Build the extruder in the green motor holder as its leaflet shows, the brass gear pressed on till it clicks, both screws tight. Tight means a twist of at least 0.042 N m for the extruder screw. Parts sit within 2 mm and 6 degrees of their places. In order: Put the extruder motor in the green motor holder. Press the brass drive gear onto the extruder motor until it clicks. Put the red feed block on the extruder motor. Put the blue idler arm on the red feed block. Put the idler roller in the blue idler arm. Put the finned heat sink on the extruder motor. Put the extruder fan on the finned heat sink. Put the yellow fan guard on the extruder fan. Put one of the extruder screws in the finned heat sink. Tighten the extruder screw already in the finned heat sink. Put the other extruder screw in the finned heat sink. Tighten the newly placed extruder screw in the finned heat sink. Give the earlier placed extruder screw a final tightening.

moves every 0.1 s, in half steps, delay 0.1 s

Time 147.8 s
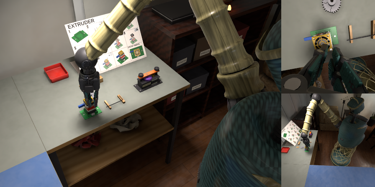C543 R453700449501600501598499519014e535558460

R512500508498384500500
R511502512500384500500
R507502513502386500500
R504502511500398498500
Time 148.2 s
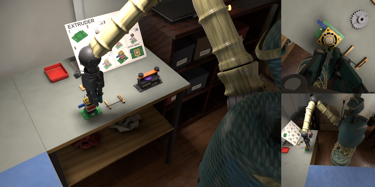C543 R455701451500600501548499588014e544569480

R502502510500418498500
R501502506500452500500
hold
R500502498500498500500
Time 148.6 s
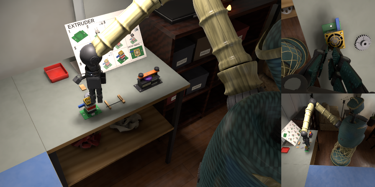C543 R456701453501600501489499599014e548577490

hold
R500502498500506500486
R499502494500536500500
R498502488500568498500
